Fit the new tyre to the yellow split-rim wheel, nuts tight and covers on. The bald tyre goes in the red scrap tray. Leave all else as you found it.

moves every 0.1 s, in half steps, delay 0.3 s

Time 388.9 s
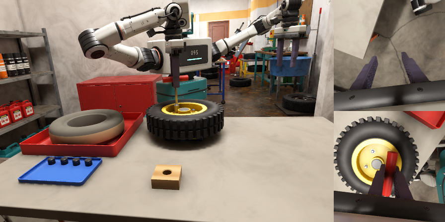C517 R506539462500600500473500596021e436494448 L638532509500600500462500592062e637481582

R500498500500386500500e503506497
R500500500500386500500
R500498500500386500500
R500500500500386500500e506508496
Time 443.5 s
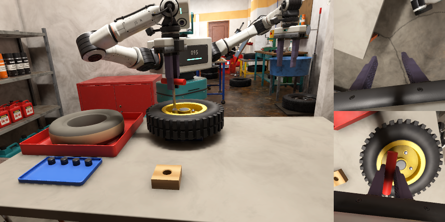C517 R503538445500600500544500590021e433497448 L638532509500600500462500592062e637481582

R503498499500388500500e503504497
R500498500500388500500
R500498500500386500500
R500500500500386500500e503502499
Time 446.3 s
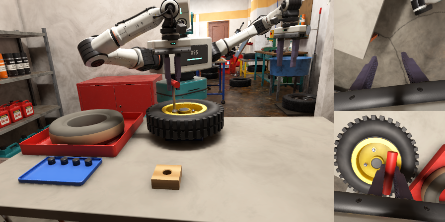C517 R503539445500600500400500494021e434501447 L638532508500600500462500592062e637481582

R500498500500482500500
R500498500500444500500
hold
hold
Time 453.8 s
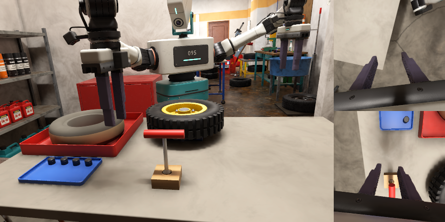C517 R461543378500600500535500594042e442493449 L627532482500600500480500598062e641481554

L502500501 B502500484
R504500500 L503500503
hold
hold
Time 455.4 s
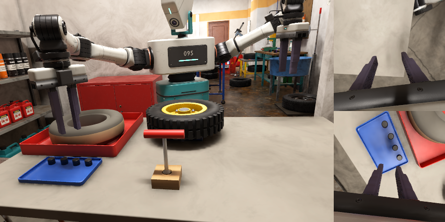C517 R426556392500600500578500563032e411500467 L616532463500600500495500600062e640481532

R461554532501548498500e467520532
R471540523501530498500e478516523
R482522512500514500500e488508514
R491510505
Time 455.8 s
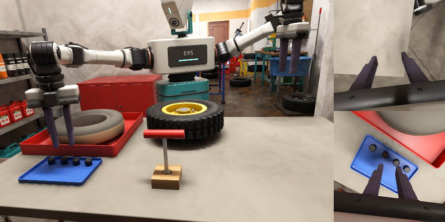C517 R417569400499600500598501521032e403504473 L616532463500600500495500600062e640481532

hold
R500500500500500500500
hold
hold
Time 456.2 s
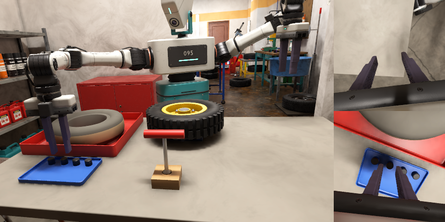C517 R412575403500600500600500506032e400507477 L616532463500600500495500600062e640481532

R502506501500502500500
R502516501500506500500
R500530500500506500500
R500538500500506500500
R500532500
R500522500
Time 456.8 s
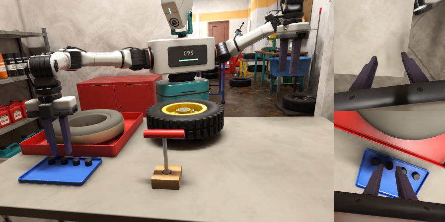C517 R412577403500600500600500504032e400507477 L616532463500600500495500600062e640481532

R500510500
hold
R500500500
R500500500500500500484
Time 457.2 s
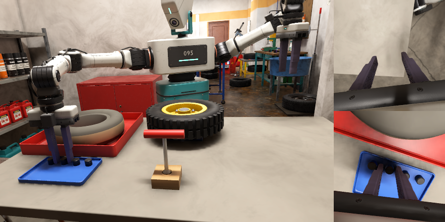C517 R412584403500600500600500501032e400509477 L616532463500600500495500600062e640481532

hold
hold
hold
hold
R500500500500500500494
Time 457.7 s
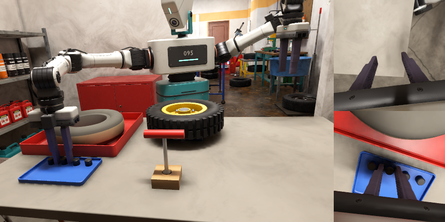C517 R412584403500600500600500501021e400509477 L616532463500600500495500600062e640481532

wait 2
R500486500
R504468502500498500500
R521448506500494500500
R541434515500492500500
R569440526500490500500e498482504
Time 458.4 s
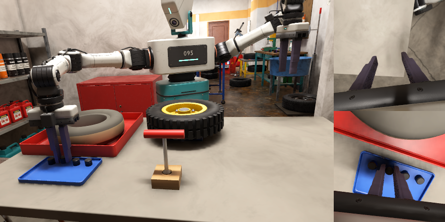C517 R413581403500600500600500502021e399509477 L616532463500600500495500600062e640481532

R592456533503486499500e504478500
R602464537503484499500e507486494
R603466538503482499500e512488487
R603470538503482499500e518480482
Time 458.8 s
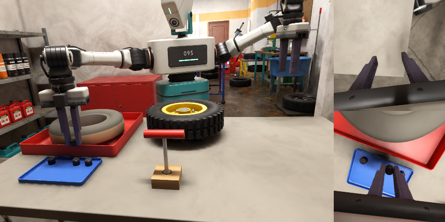C517 R424569407499600499600501508021e399506478 L616532463500600500495500600062e640481532

R604470536501482498500
R604470536501480498500
R603470538501478498500
R603472538501478498500
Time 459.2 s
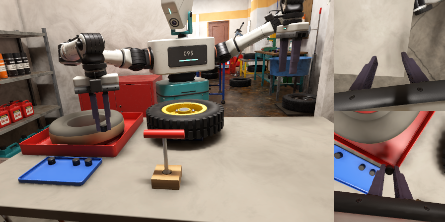C517 R447562416499600500598501522021e401502476 L616532463500600500495500600062e640481532

R605476539503480499500e546470467
R607484539503480499500
R608490538500480500500
R606496537500482500500
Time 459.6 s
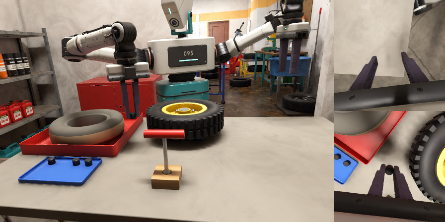C517 R473555426500600500592500539021e412496467 L616532463500600500495500600062e640481532

R607498539501484498500e570478466
R608500538501486498500e575478470
R606502537501488498500e580484472
R592516533501490498500e574494476
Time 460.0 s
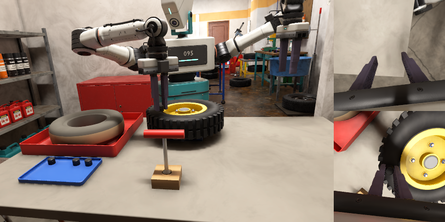C517 R494553433499600500586501550021e423492461 L616532463500600500495500600062e640481532

R576530527499492497500
R543536516
R516530504
R502518501
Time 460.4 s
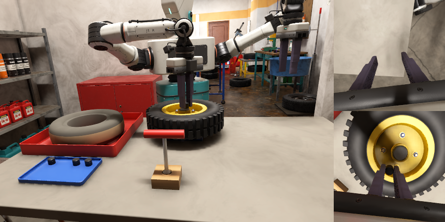C517 R518557442499600500581501558021e444489454 L616532463500600500495500600062e640481532

hold
R500500500
hold
hold
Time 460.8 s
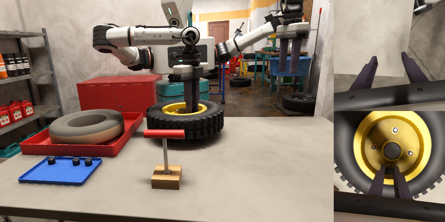C517 R520561443500600500581500559021e445491453 L616532463500600500495500600062e640481532

R500506500
R500512500
R500516500
R500516500
R500516500
R500518500
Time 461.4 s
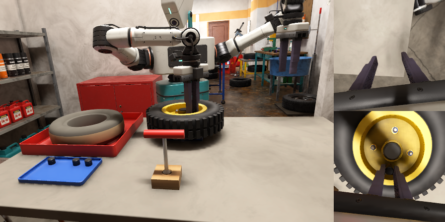C517 R520563443500600500581500559021e445492452 L616532463500600500495500600062e640481532

R500518500
R500522500
R500512500
R500502500
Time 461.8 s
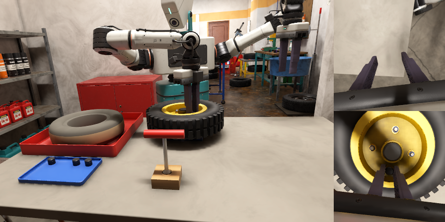C517 R520565443500600499581500559021e445493452 L616532463500600500495500600062e640481532

R500500500
hold
hold
hold
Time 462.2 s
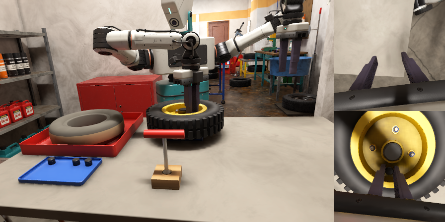C517 R520565443500600500581500559021e445493452 L616532463500600500495500600062e640481532

R500500500500500500511
hold
hold
hold
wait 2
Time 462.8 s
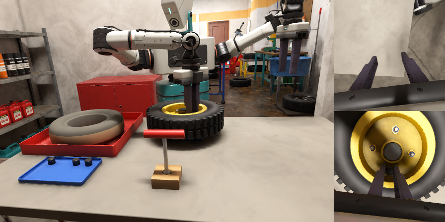C517 R520565443500600500581500559022e445493452 L616532463500600500495500600062e640481532

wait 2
R500486500
R496472498e498482506
R479456494500504500500e482476512
R456448486500508500500
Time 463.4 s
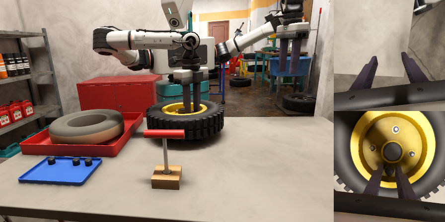C517 R520564443500600500581500559032e445492452 L616532463500600500495500600062e640481532

R427464477500508500500
R406486470502508501500
R396498468502512501500
R394500468500512500500e421516535
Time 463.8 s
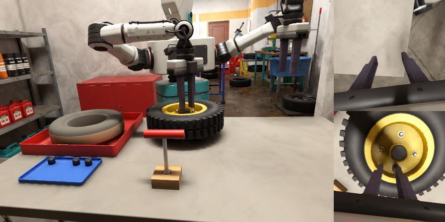C517 R510554439500600499584500555032e436489456 L616532463500600500495500600062e640481532

R396502468499512502500e428512538
R396502468499514502500e437514539
R397504467499516502500
R397506467502516501500
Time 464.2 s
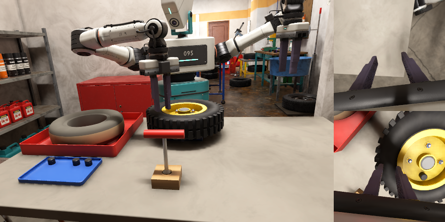C517 R490554433501600500587499548032e422492461 L616532463500600500495500600062e640481532

R396510468501514503500
R398512469499514502500
R397514467499516502500
R397514467499516502500
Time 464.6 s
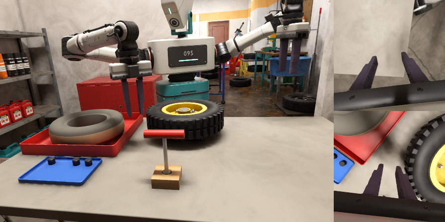C517 R464556425501600501593499537032e406498472 L616532463500600500495500600062e640481532

R399514467499514502500e475510529
R399514467499514502500
R399516467499514502500
R399522467499512502500
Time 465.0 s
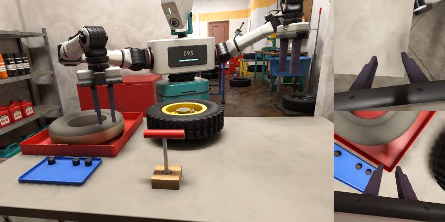C517 R441559417500600500597500526032e399503479 L616532463500600500495500600062e640481532

R401532468499510502500
R406542470499510502500
R418548473497508501500
R432546477497506501500
